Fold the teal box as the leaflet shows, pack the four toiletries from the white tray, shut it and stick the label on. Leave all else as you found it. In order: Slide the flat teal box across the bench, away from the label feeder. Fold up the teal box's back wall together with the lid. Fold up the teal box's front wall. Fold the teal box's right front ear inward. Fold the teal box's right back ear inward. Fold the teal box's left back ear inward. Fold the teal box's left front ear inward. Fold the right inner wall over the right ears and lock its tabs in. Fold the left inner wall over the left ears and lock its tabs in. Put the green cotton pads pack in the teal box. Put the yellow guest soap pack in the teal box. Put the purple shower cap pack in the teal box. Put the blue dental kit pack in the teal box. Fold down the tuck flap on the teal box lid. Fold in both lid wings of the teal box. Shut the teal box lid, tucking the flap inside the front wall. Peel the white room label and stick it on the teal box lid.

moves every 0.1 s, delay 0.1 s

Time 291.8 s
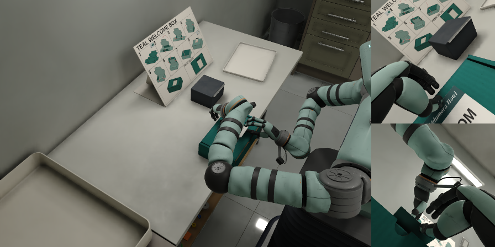C547 R556723457414533539470405514019t512524605i518555606m503555605e635726503 L529729473506599514568506427015t512469601i518441605m503442606e521688378

R504500502 L497507502t502521504
R503500502 L497508503t501521504
R502499501 Lt501520503
Lt500519502
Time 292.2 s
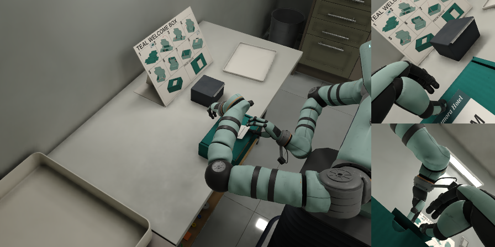C547 R557724457414533539470405514019t512524605i518555606m503555605e637726503 L528729474506599514568506427023t514476603i518441605m503441605e521687379

L501510500t500519502
hold
L502510499t500519501
Lt500519501
hold
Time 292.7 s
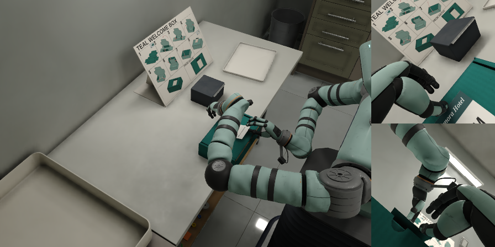C547 R557724458414533539470405514019t512524605i518555606m503555605e637726503 L527728475507599513568505427025t514479604i518441605m503441605e521687379

R501500501 Lt499519501
hold
hold
Lt499520501
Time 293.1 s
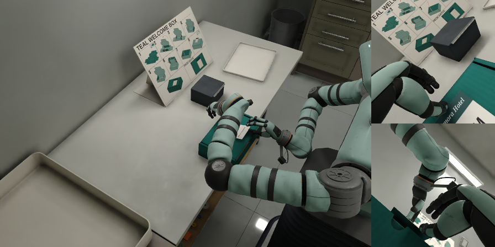C547 R558724458414533539470405514019t512524605i518555606m503555605e637726504 L527728475507599513568505427025t513479604i518441605m503441605e521687379

hold
R501499498
R510499491e500503497 Lt498520501
R519499483 L503510498
R521502479 Lt498520501
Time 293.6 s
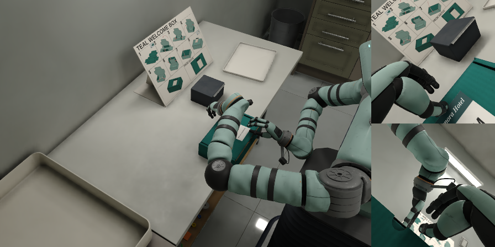C547 R559724456414533539470405514019t512524605i518555606m503555605e637727503 L527728475507599513568505427026t513479604i518441605m503441605e521687379

R518507478 L503509498t498521501
R508519482501502500500 L502502498
R497528487500504500500e499515479 L502495498
R492530490500504500500 L501488499t499512499
